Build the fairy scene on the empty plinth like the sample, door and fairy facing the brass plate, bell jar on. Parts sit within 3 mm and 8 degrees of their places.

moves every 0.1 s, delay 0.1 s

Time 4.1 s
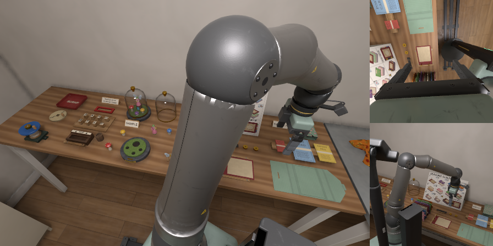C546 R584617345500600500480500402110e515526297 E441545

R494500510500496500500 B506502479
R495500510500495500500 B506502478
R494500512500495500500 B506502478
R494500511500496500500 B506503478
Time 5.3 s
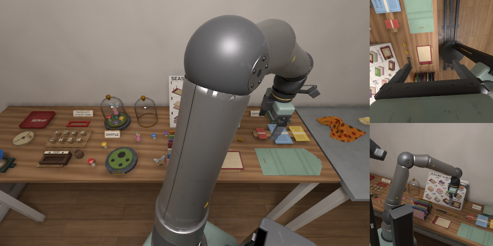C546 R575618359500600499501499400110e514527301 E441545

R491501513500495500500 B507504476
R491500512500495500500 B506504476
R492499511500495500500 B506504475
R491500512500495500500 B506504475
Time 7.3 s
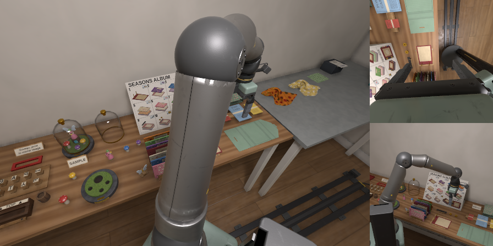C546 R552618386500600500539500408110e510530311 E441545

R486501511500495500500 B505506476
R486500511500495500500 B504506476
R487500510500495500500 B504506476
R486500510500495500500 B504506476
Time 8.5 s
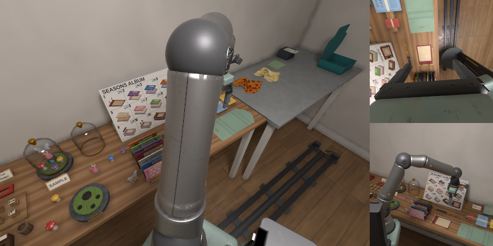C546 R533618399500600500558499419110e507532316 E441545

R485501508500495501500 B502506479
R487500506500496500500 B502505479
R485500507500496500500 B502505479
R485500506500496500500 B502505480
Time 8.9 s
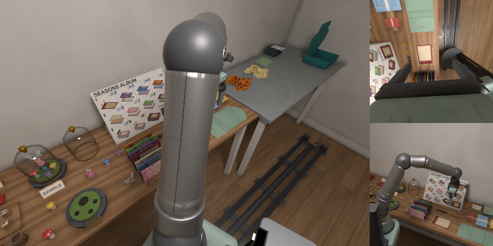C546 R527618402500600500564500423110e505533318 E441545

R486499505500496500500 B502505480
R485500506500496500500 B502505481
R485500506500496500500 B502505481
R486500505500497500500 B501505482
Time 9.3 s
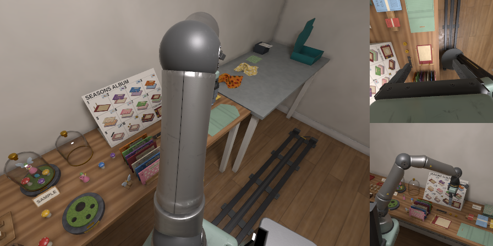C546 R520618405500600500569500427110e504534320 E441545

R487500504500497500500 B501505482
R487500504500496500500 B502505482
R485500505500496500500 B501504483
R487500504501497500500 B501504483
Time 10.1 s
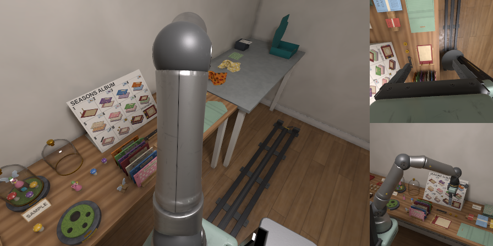C546 R508617408500600500576500435110e501534322 E441545

R488500503500497500500 B500504486
R490499502500497500500 B501503486
R488500502500497500500 B501503487
R488501502500498500500 B500503487
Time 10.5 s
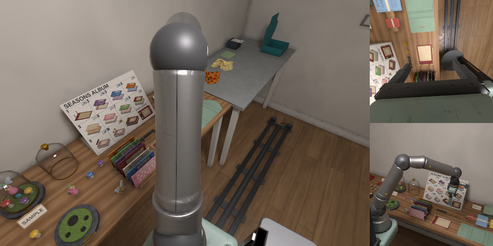C546 R503617410500600500579500439110e499535323 E441545

R492500501500498500500 B500503488
R490500503500497500500 B500503488
R490500502 B501503489
R491500501500498500500 B501503490
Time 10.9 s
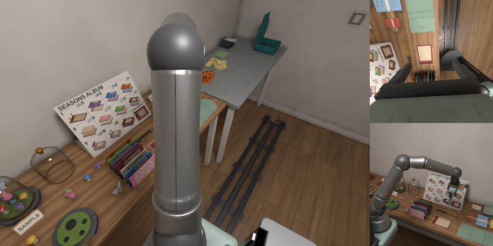C546 R498618410500600500581500442110e498535323 E441545

R491501501500498500500 B500502490
R493500501500498500500 B500502491
R493499501500498500500 B500502491
R492500501500498500500 B500502492
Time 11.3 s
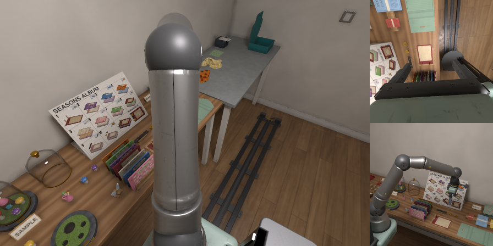C546 R494618411500600500583500444110e497536324 E441545

R494500501 B500502493
R495500501500499500500 B500502493
R494499500 B500501493
R495500500500499500500 B500501494
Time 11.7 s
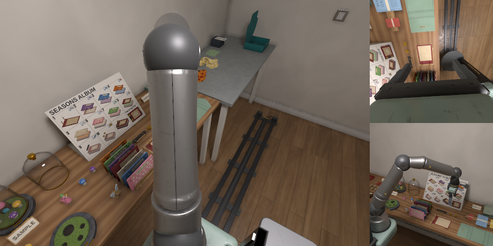C546 R491618411500600500584500446110e496536324 E441545

R496500501500498500500 B500501495
R496500500 B500501496
R497500500 B500501496
R497500500 B500501497
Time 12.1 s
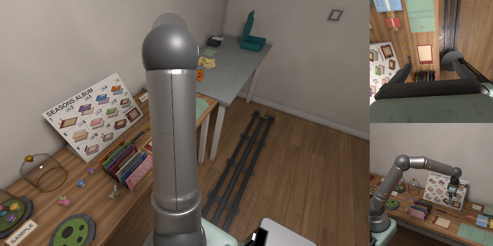C546 R489618412500600500585500448110e495536324 E441545

R498500500 B500501498
R498500500500499500500 B500500498
hold
hold
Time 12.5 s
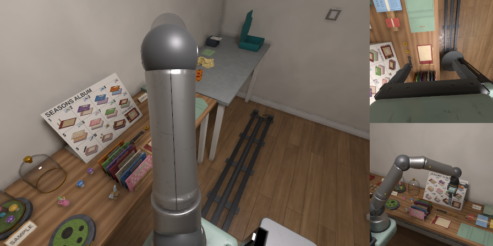C546 R488618412500600500585500448110e495536324 E441545

hold
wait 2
E507501
E529503
E560506
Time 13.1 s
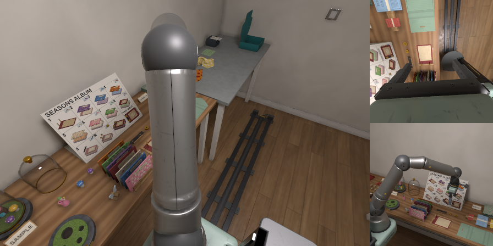C546 R489618412500600500585500448110e496536324 E441545

E594510
E620513
E635514
E637514
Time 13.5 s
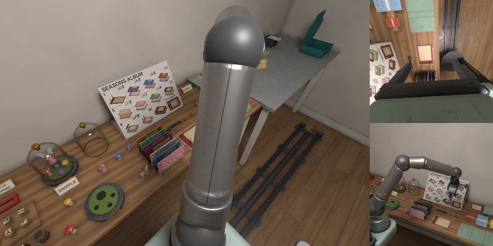C548 R552617405500600500562500422110e528535321 E461548

E625513
E601511
E567507
hold
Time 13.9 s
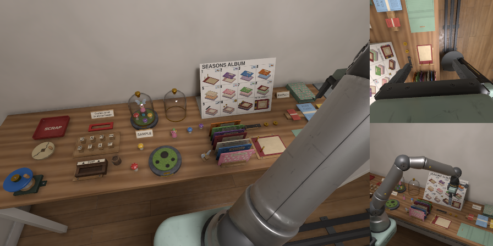C551 R638616352500600500511500401110e573534293 E493551

hold
hold
hold
hold
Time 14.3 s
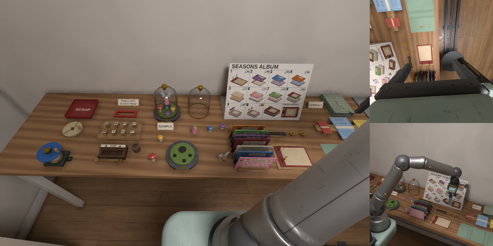C552 R651615335500600500499500400110e580534284 E500552

hold
R499499501
R495495503
R489492507500501500460
R475501514500501500460
R462513522500502500460
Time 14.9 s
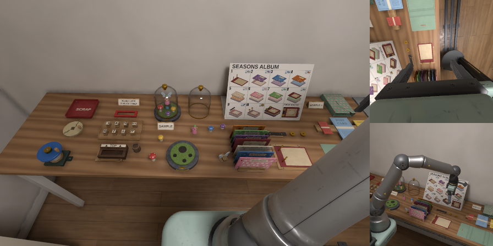C552 R648613337500600500498500400083e578533284 E500552

R455520526500503500472
R452523528500503500500
R451525529500503500500
R450525529500503500500
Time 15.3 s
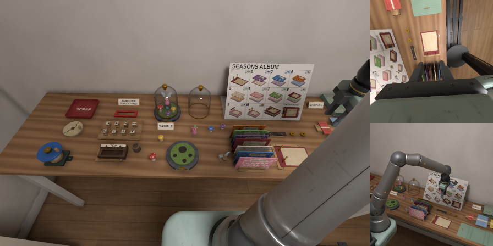C552 R627623349500600500494500400042e571531287 E500552

R451525528
R451525528500502500500
R451525529500503500500
R451525529501503501500
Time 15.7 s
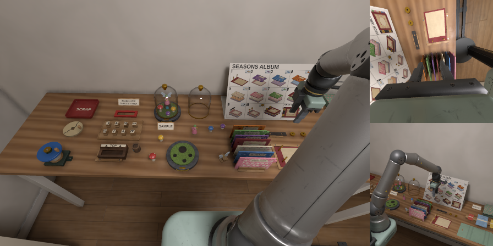C552 R605634362501600499490500400042e566531293 E500552

R451526529501503501500
R451525529500503500500
R450525528500503500500
R451525528500503500500
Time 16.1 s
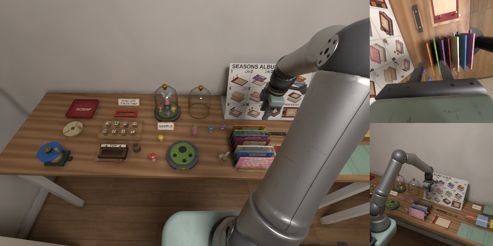C552 R583645375500600500486500401042e562535302 E500552

R451525529500502500500
R451526529500502500500
R455531526501503500500
R461537522
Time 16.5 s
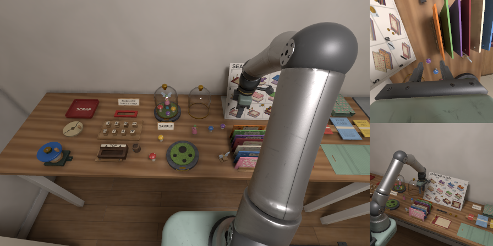C552 R562657387500600499482500402042e555542315 E500552

R476545515
R490549506500501501500
R498540501
R500527500501500500500
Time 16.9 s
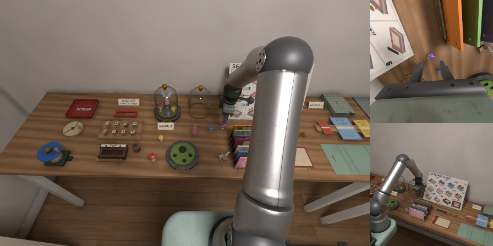C552 R552677392500600499480499402042e551553328 E500552

R500513500
hold
hold
hold
hold
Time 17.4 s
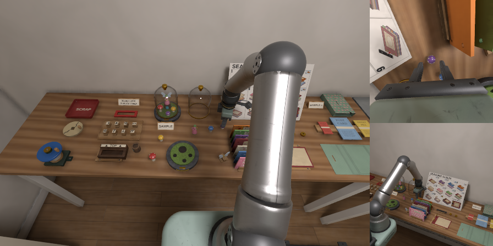C552 R552682393500600500480500402042e552557331 E500552

R501508500
R502516499
R502519500
R501516500
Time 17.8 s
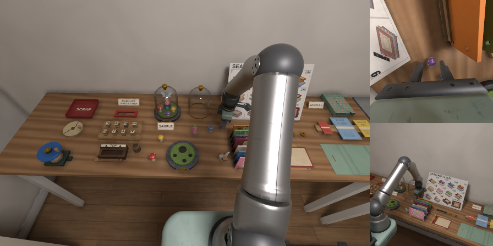C552 R553687392500600500480500402042e552559333 E500552

R500510500
R499503500500500500460
R500500500500500500460
R500500500500500500472
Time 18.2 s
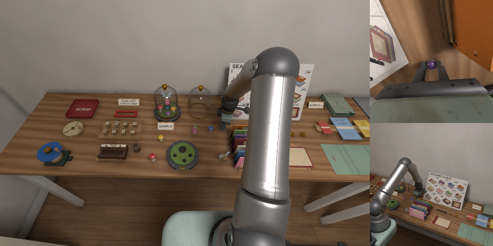C552 R553690393500600500480500402025e552562335 E500552

hold
R500498500
R500490500
R499481499
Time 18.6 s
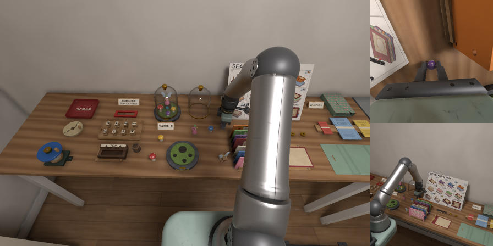C552 R553689393500600500480500402024e552561335 E500552

R495477495
R489477489
R477482477
R466489464
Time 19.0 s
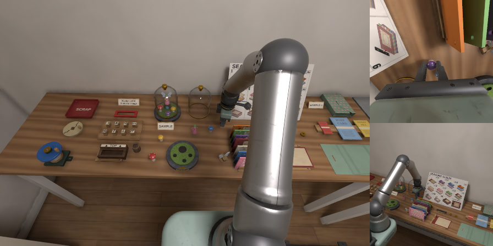C552 R549680389500600500480500402024e551555330 E500552

R459493458
R457495456e471479479
R457495456
R457495456
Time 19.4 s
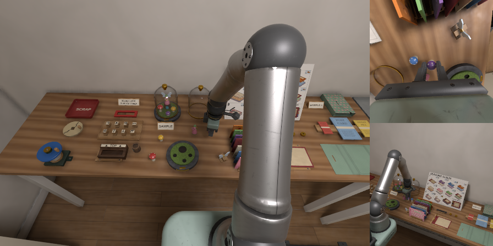C552 R531677370500600501480501402024e540544321 E500552

R457495456
R457495456
R459496457
R463498462
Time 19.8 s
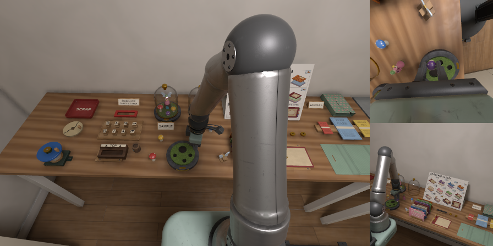C552 R512674351500600501480501402024e529537310 E500552

R473502472
R484507483
R493513493
R498516498
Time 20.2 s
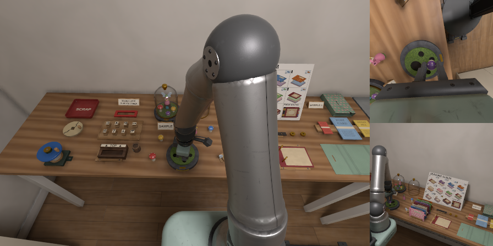C552 R502676340500600500480500402024e521535305 E500552

R500511500
hold
hold
R499502501
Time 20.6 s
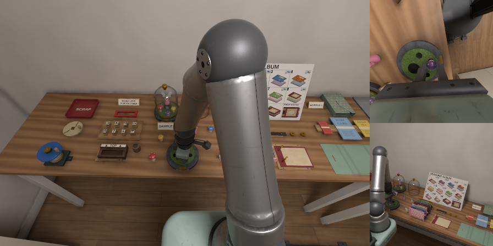C552 R502680340500600500480500402024e519538309 E500552

R499504502
R500505502
R500504501
R500504500
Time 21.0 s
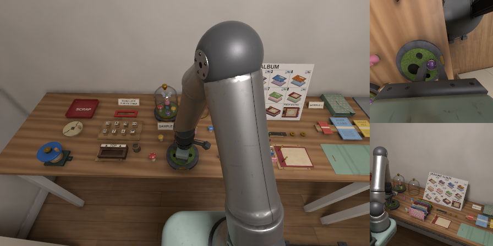C552 R501682340500600500480500402024e518539310 E500552

R500504500
hold
hold
hold
R500502500
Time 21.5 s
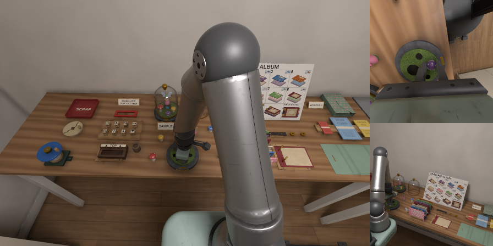C552 R501683340500600500480500402024e517540311 E500552

R500504500
R500504500
R500501500500500500511
hold
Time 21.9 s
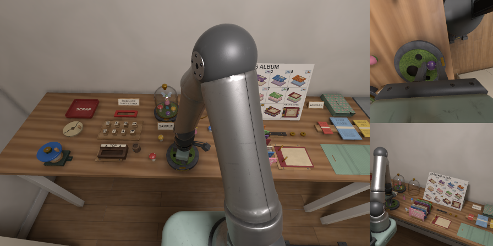C552 R501684340500600500480500402024e517541312 E500552

hold
hold
R500499500
R500491500
R499483501
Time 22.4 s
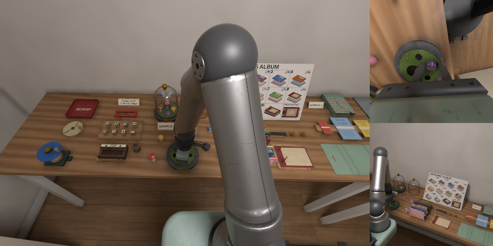C552 R501683340500600500480500402035e517541312 E500552

R495483505
R489487512500500500508
R479492523
R469495533
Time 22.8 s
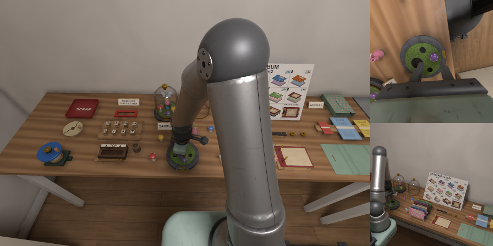C552 R498677344500600500480500402043e519537308 E500552

R463498539
R461499541
R462500540
R466501538
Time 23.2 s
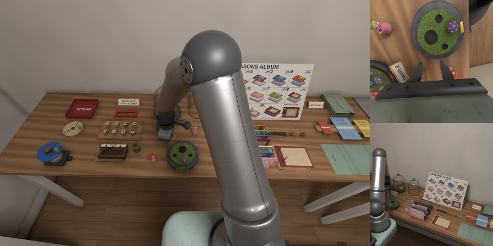C552 R482676361500600500480500402043e512544314 E500552

R475504528
R484507517
R492511508
R498514502
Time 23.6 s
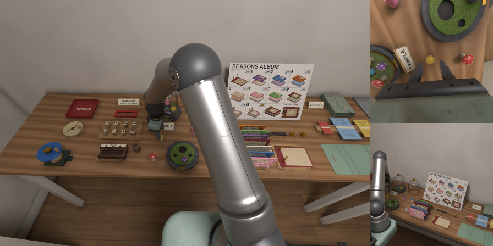C552 R472678372500600500480500402043e507552321 E500552

R500509500
hold
R501500500
hold
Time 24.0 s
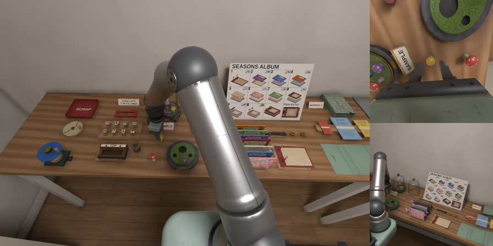C552 R471681372500600500480500402043e505555323 E500552

R500500500
hold
R500504501
R499511502
R499516502
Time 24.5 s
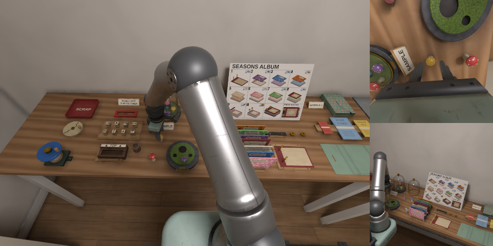C552 R472682373500600500480500402043e505555323 E500552

R500516501
R500512500e494507503
hold
R500501500500500500460
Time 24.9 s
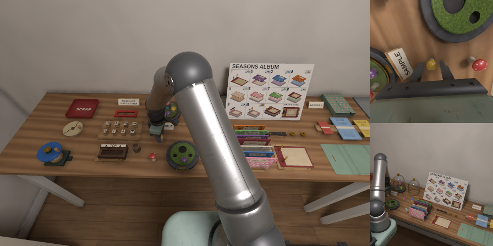C552 R471688373500600500480500402043e503559325 E500552

R501500501500500500460
R500500500500500500460
R499500500500500500490
R500495500500500500490
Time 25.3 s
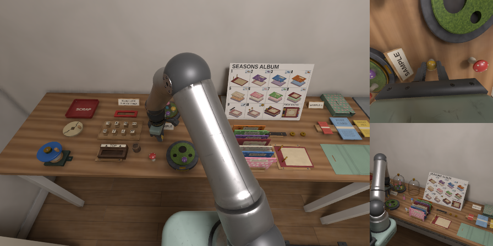C552 R471688373500600500480500402026e503560325 E500552

R500485500500500500490
R503480497
R510481493500498500500
R521484486500494500500
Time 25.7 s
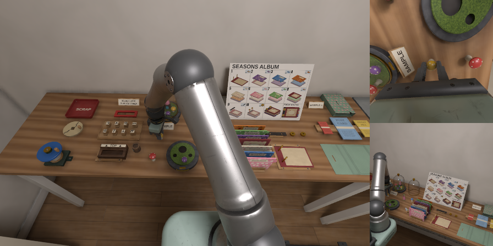C552 R472683373500600500480500402026e504556323 E500552

R534486476500490500500
R544487469499488500500
R548488466499487500500
R548489466500487500500
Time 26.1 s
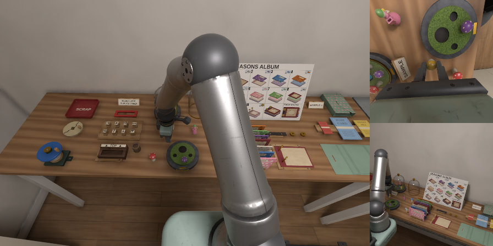C552 R486677363500600500493500400026e515545317 E500552

R545491467500488500500
R536495474499490499500
R524501484499493499500
R512508492
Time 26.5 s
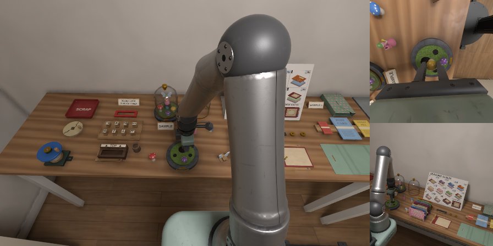C552 R505673349500600500512500401026e527536309 E500552

R505515497500499500500
R501515499
hold
hold
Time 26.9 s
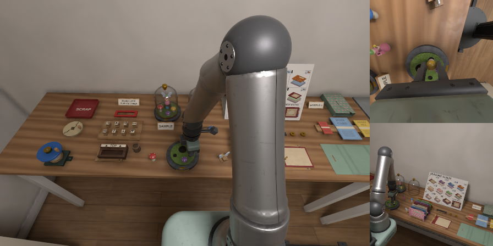C552 R508678347500600500515500401026e527538311 E500552

hold
hold
R500503500
R500505501
R500505501
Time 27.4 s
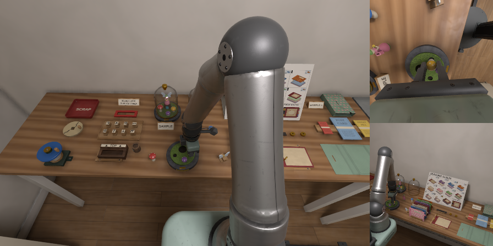C552 R508679347500600500515500401026e527538312 E500552

R500505500
R500505500
R500504500
hold
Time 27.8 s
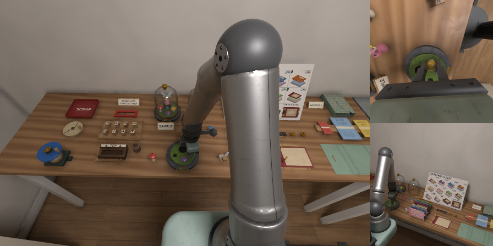C552 R508681347500600500515500401026e526540314 E500552

hold
hold
R500502500
R500504500
hold
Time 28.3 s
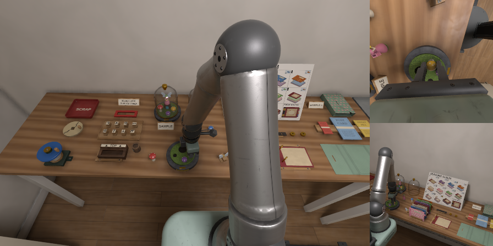C552 R508682347500600500515500401026e526540314 E500552

R500501500500500500511
hold
hold
hold
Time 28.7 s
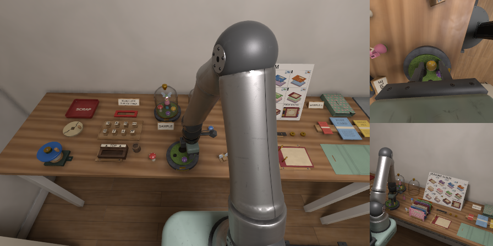C552 R508682347500600500515500401037e526541315 E500552

R500499500
R500491500
R499483500500501500500
R495483499500504500500
R489487499500509500511
